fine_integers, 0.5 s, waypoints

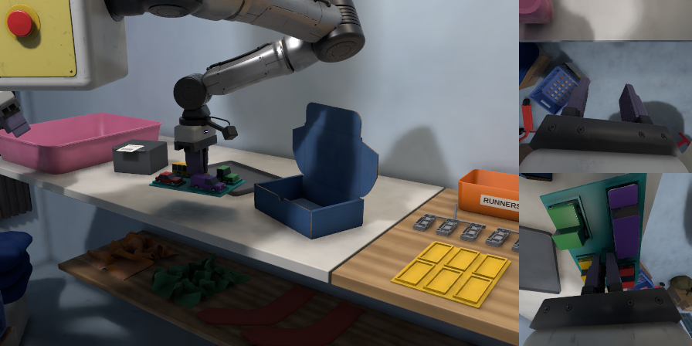R 349 -208 101, 0 0 -100, -92 40 0, 7. L 403 227 183, 30 -30 -91, -71 -71 0, 50. Base. Camera -795 -414 431, 96 5 -28, 5 -100 -1
34909,-20812,10113,-17253,26225,-55,710,40330,22739,18311,26932,-11192,6013,5049,0,0,0

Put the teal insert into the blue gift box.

31391,-30281,12252,-13697,28266,-13,0,40288,22694,18282,26931,-11188,6007,5049,8,13,0
